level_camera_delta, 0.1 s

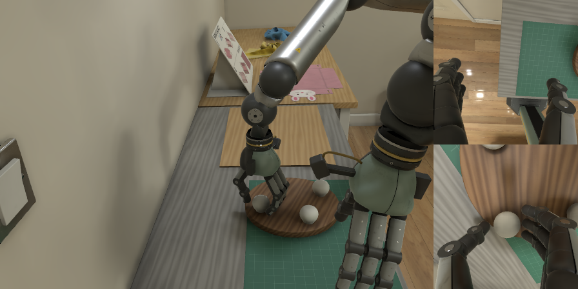R 65 568 808, -1 100 -1, 87 1 -48, 49, tips 0 -34 145, 23 32 147, 0 33 147, -23 32 146. L 160 396 442, -26 97 4, 11 -1 99, 126, tips 0 76 145, 23 -74 147, 0 -74 147, -23 -74 147. Base. Camera 617, -3 45 89, 100 7 0

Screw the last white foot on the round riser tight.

R500500500500445500501t500500500i500500500m500500500r500500500 L500500500500500500500 B500500500
